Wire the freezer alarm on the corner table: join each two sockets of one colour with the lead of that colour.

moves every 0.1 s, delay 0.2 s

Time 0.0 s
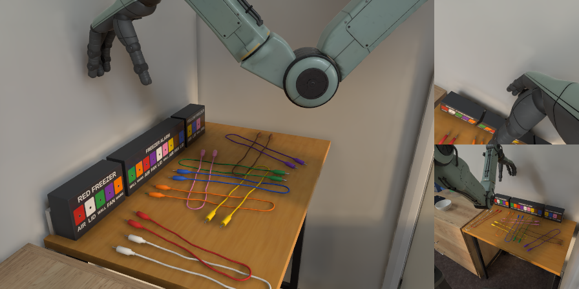C525 R449547439500600500412500548115t519487648i527625649m505626650r484626645e544545423

hold
Rm500498500
Ri497500500m500477498r500488501
Ri495500500m501448482r500451492
Ri493500499m502436455r502430465
Rm502454450r503440438
Rm502480464r504472445
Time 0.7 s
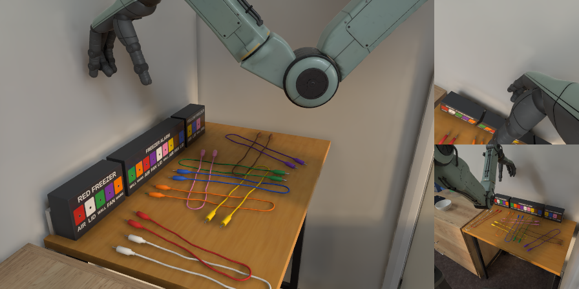C525 R449547439500600500412500548099t519487648i523624649m506585640r483592643e544545423

Rm501495486
Rm500498492r500500491
Ri500501500m500500494
R505505504499502500500t500503501i500497500
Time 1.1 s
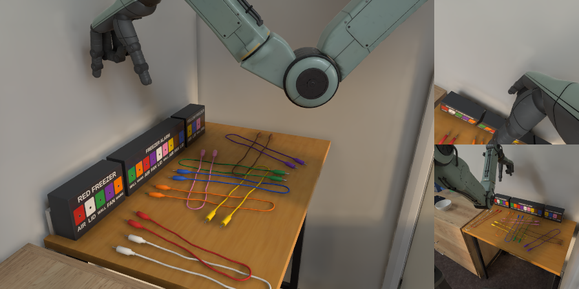C525 R449547439500600500412500548081t520487647i520621650m508553595r487548581e544545423

R512514511498505501500t500507501i500494500
R520523518497508502500t500510501i500491500
R526530523497511503500t500511500i500490500
R529534525496512503500t500510500i500490500
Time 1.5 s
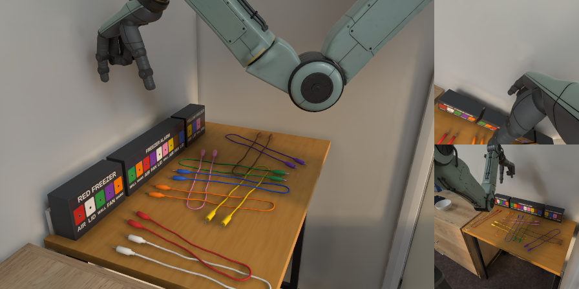C525 R453551442499600498415500553073t520492649i520616650m508553589r487548580e547547423

R529535525496512503500t500510500i500489498
R529534525497513503500t500510500i500489492
R529534525497513503500t500510495i501490486
R529535525497512503500t501511488i502491483
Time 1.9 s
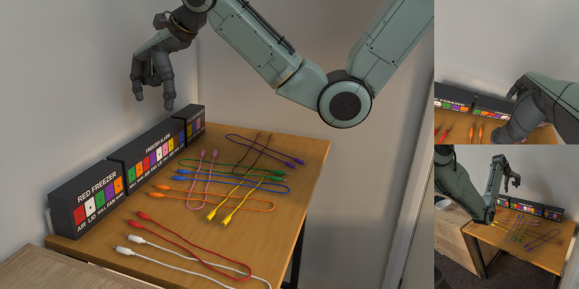C525 R465566452493599492426500568053t520505649i520601649m508553589r487548580e562557426

R529535525497512504500t501510484i502492488
R529534525497512504500t501507487i501491495
R530534525498513504500t501507491i501490499
R529534525498513504500t501508495i501489500
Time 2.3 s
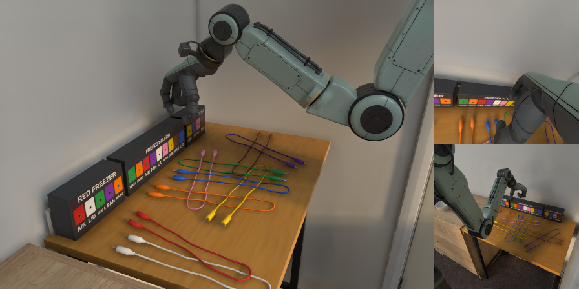C525 R478582464485598489441500580032t521519635i522588631m508553589r487548580e579564425

R529535525498512504500t501510498i501495500
R525530521499511503500t500508499i500496500
R519522516499509503500t500506500i500498500
R511513509500505502500t500501500i500499500
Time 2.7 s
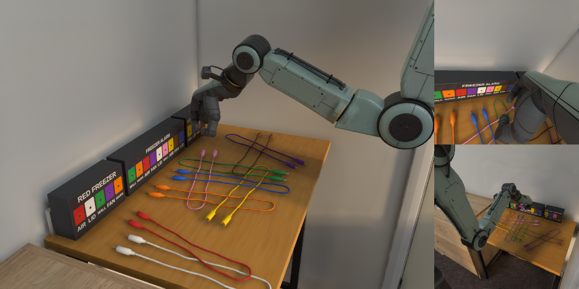C525 R491597475477597488457501590017t522529629i523578631m508553589r487548580e594567423

R504505503t501503498i501493497m500500499r500500498
Rt500499500i500499500m500499500r500500499
Rt500502500m500500501
R500500500t500503500i500499500m500500501
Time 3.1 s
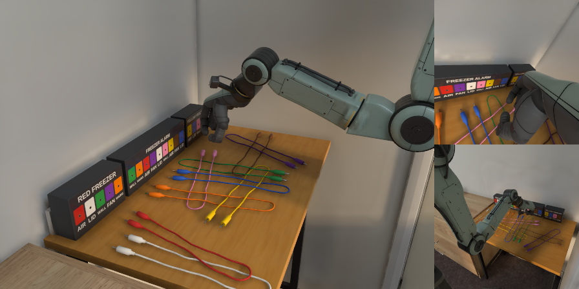C525 R494601478474596490463500593010t522534628i524574629m508553589r487548579e600568421

R501503505500505500500t500501500i500501500r500500501
R503508511499513499500
R503511514498521499500t500501501
R503511513498527500500t500502500
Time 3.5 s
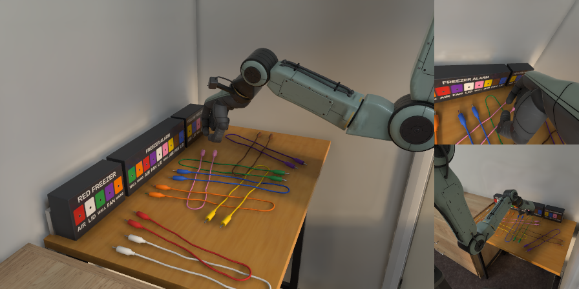C525 R495602480474596491468500595009t522536628i524574630m508553590r487548580e600568421

R503508511499530500500
R502506507500531499500
R501504505500531500500
R500503504500531500500
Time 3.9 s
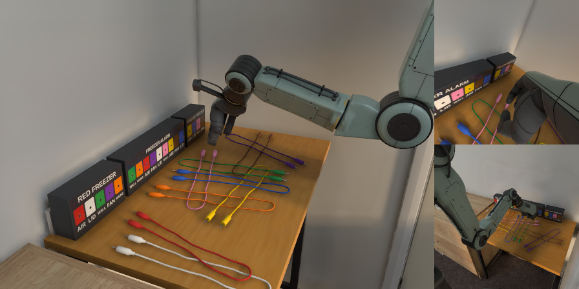C525 R496607485472596500510503599008t522537629i524576630m508553590r487548580e594567423

R500504504500531499500
R500504504499532499500
R500504504499531500500
R500504505499531500500
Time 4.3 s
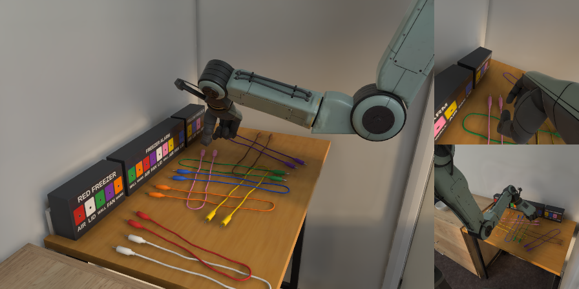C525 R497609488475596512555504583008t522537628i524576630m508553590r487548580e581564426

R501506508499531500500
R501509513499531501500
R502511515499526501500
R502510515499520501500
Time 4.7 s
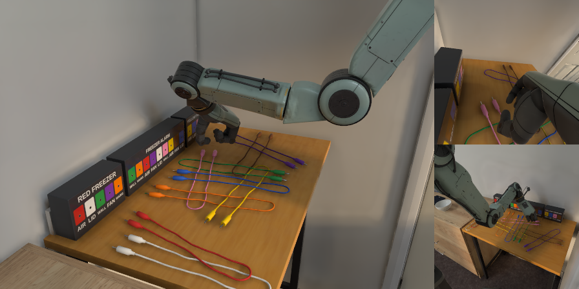C525 R497612491482596522588505548008t522537628i524576630m508553590r487548580e565558431

R502507510499512501500
R501502504500505501500
hold
hold
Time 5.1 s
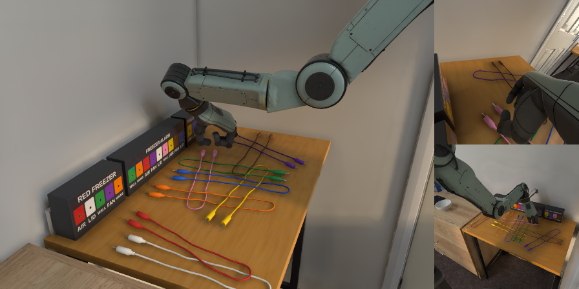C525 R498616497487596525597507523008t522537628i524576630m508553590r487548580e556551438

R500502500
R500510503
R500518506
R500518504
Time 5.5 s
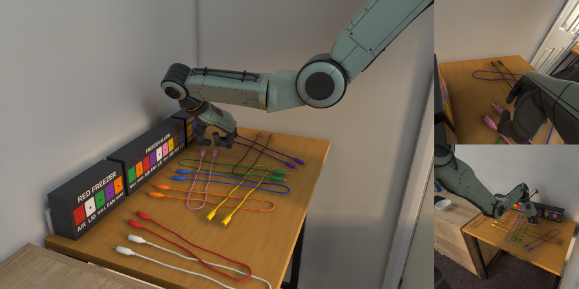C525 R498616497487596526597507523008t522537628i524576630m508553590r487548580e556551438

R501514501
R500509500
R500506500i500499500
R500504500t500504500i501496500
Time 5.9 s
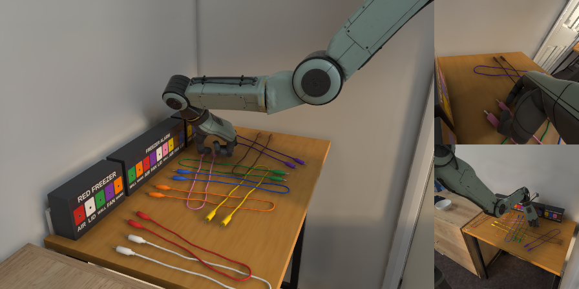C525 R498624498487596525597507523008t522537628i524576630m508553590r487548580e554550440

R500503500
Ri500495500
Rt500502500i500496500
Rt500502500i500496500
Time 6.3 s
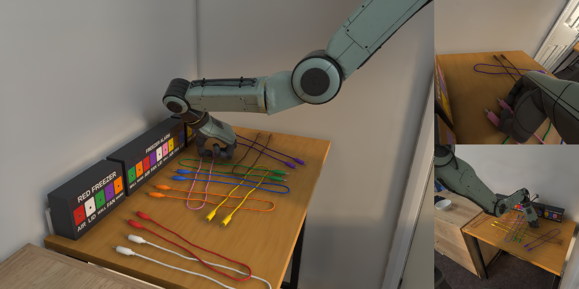C525 R498625498487596525597507523003t523540629i525572630m508553590r487548580e554549440

Rt500499500i500498500
Rt500502498i500497498m500500499r500500499
R500501500t500506496i501494496m500499496r500500496
Rt501509495i502492495
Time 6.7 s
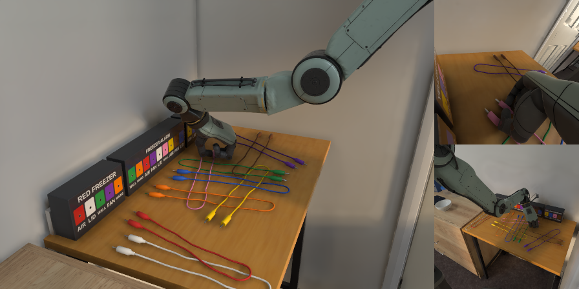C525 R498625498487596525597507523001t522541629i524569631m508552590r487548580e554549440

Rt501508497m500500496r500500496
Rt501509497i501492497m500500496r500500497
Rm500500496r500500497
R500499500t502509497m500500496r500500497
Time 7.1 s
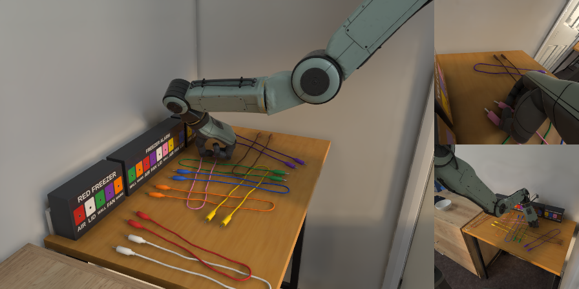C525 R498626498487596525597507523000t522543627i525568629m508552585r487548575e554549440

R500495500i502490495m500500496r500501497
R501491501
R502487503499497501500t502510496m500500497r500501497
R505484505499493502500
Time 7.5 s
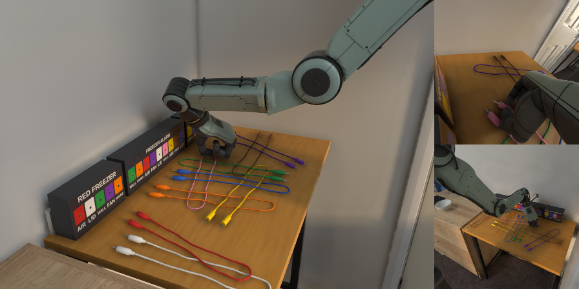C525 R498624498487596525597507523000t522543628i525567630m508552580r487549571e554550440

R508481507499489503500m500501498r500501498
R510479510498486504500
R513483514498484504500m500502498r500502499
R516489518498483503500
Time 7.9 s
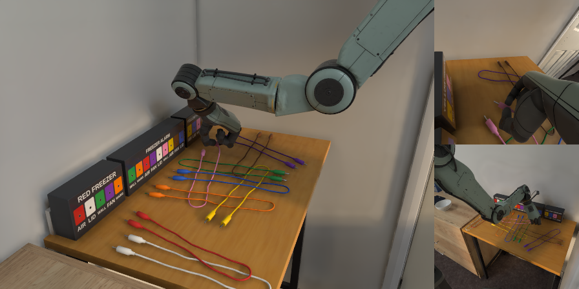C525 R500616501480596521593511535000t522543628i525567631m508553577r487550569e561554438

R518495521499483503500
R518499523499484503500
R516501525498484503500
R513500526497483503500
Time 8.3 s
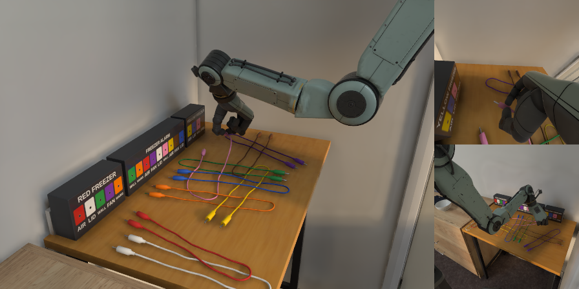C525 R507612509471595512580517557000t522543628i525567631m508554575r487552568e574560437

R506500527497483503500
R498501527498484503500
R486501522497484503500
R475500515497484502500
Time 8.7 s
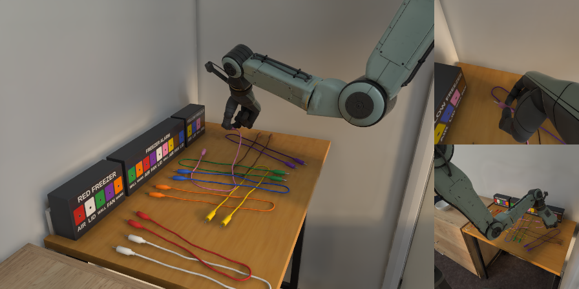C525 R511612520465594499562524575000t522543628i525567631m508554575r487552568e581562439

R471500509497485502500
R474501504497488502500
R482501502498493502500
R490500502
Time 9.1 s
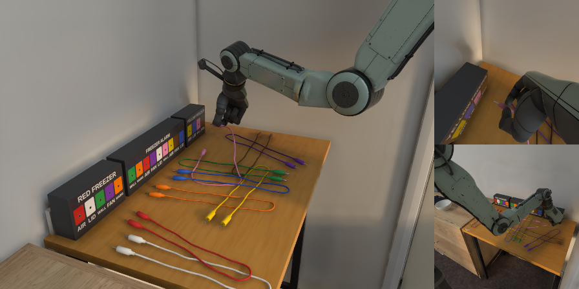C525 R501612526464592486542530586000t522543628i525567631m508554575r487552568e576559446

R496499501
hold
R499500500
hold
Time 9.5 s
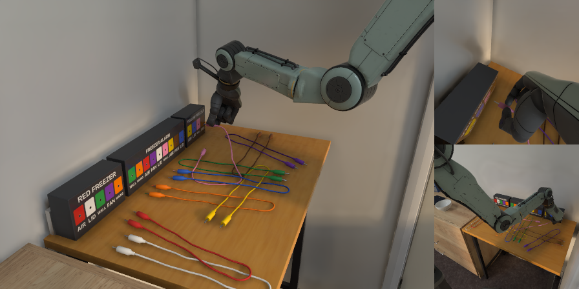C525 R497612526463591483538531587000t522543628i525567631m508554575r487552568e573557449

hold
R496502502
R491504505501500500500
R490503505
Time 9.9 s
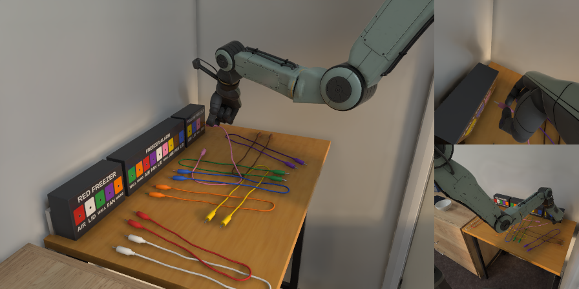C525 R497613526463591483538531587000t522543628i525567631m508554575r487552568e573557449

R493502503
R495500502
R496499502
R496499502
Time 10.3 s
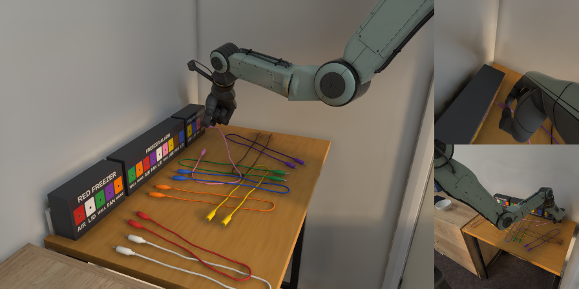C525 R493614528463592484538531587000t522543628i525567631m508554575r487552568e570555451

R496500501
hold
hold
hold
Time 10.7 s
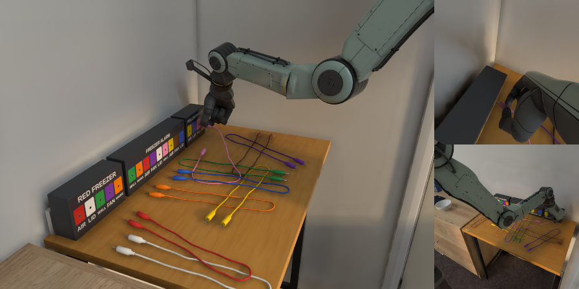C525 R492614529463592484538531587000t522543628i525568631m508554575r487552568e569554452

hold
hold
hold
hold
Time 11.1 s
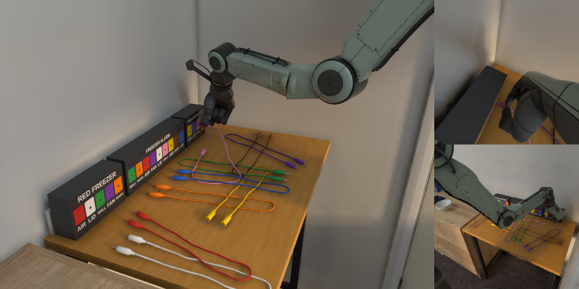C525 R492614529463592484538531587000t522543628i525568631m508554575r487552568e569554452

Rt503509496r499500499
Rt504515492i503484490m500499501r499500500
Rt505523487i505478485
R497499500t505523486i505477484m500500501
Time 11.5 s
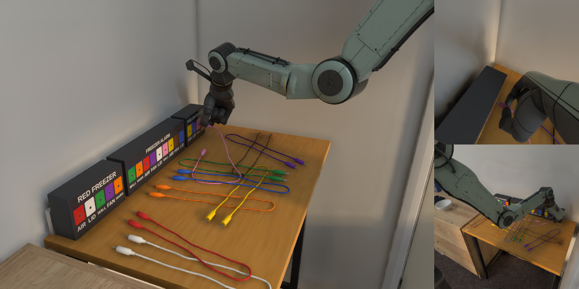C525 R492614529463592484538531587000t522543628i525567631m508554575r486552568e569554452

R496499500t505524486i505476483
R495499501m500501500
R494499502m500500499
R492499502
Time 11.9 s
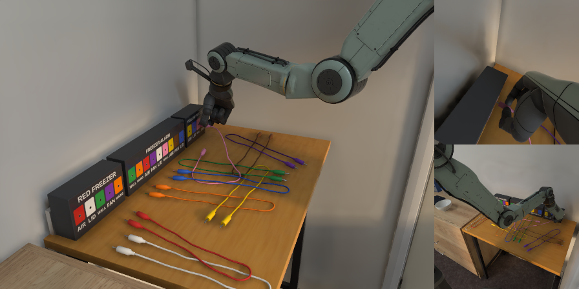C525 R491614529463592484538531587000t522544628i524568631m508554576r486552568e569553452

R490498503
R488498504
R487498504
R488497503
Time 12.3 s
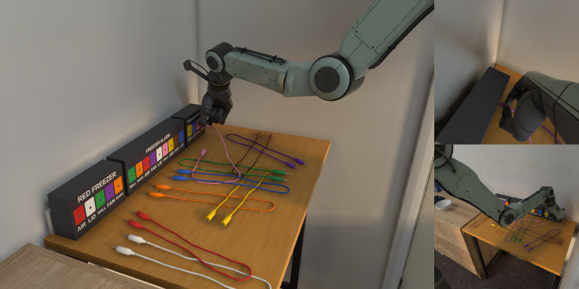C525 R490614530463592484538531587000t522545628i524568631m508554576r486552568e567552453

Rt505523485r500500499
hold
hold
hold
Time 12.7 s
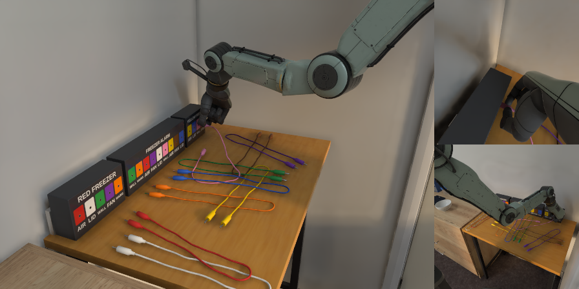C525 R489614530463592484539531587000t520545628i524568631m508554576r486552567e566551454

R493497501t503512494i503487493
R496497499t501500500i500499500
R497498499t500499500i499500500
R498499498i499500500
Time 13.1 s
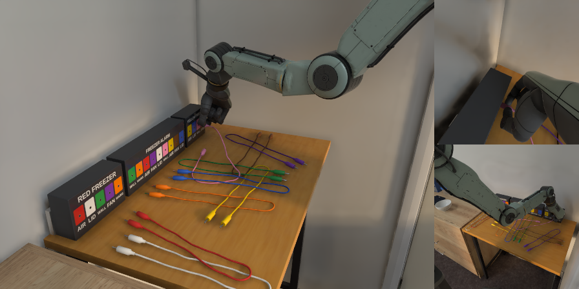C525 R489614530463592484539531587000t520545628i525568632m508554576r486552567e566551454

R500499498t500498500i500500499
R501499498t500499500i500498499
R502500498504500498500t500496500i500501499
R503501497509501495500t501494500i500504498m500499504r500499504
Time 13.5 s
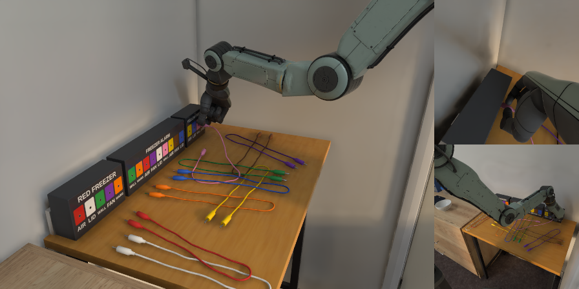C525 R489613530463591484538531587000t520544628i524572632m508554576r486552567e567552453

R505501496512501494500t501495500m500499507r501497507
R505501497512501494500m500500507r501498509
R504502499509501495500t501499501m500500507r500498508
R502501500506501497500i500499500m500500507
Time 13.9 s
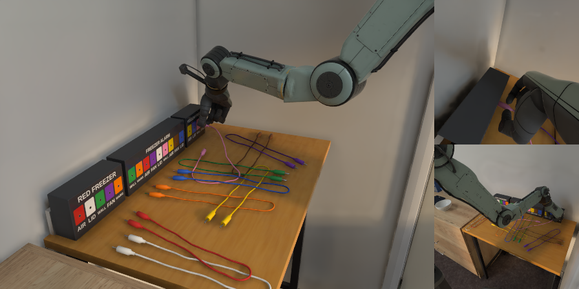C525 R491614529469595497540516590006t521539628i524575630m508553581r486549572e567554449

R501500500504500499500i500499500r500500503
hold
R500500499500500500500m500500502
Rt500502499i500499500r500500501
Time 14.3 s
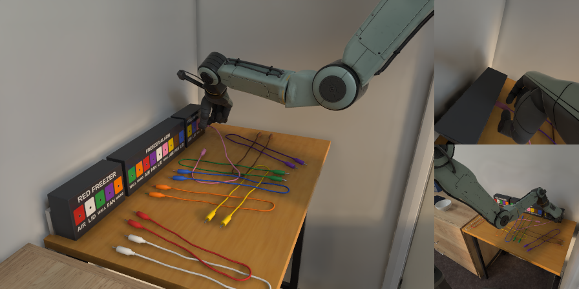C525 R492614530473596505541507591007t522538629i524575630m508553588r486548579e568555446

Rt500505499i500495500
Rt500504500
Rt500503500i500495500
Rt501502500i501495500
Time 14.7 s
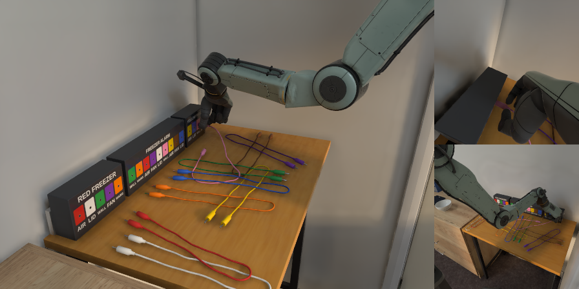C525 R492614530473596505542507591002t522541628i524572631m508553590r487549580e568555446

Rt500503500i500495500
Rt500503500i500501500
Rt501502498i501496497m500500499r500500499
R500501500t501502498i501496497m500500498r500500498
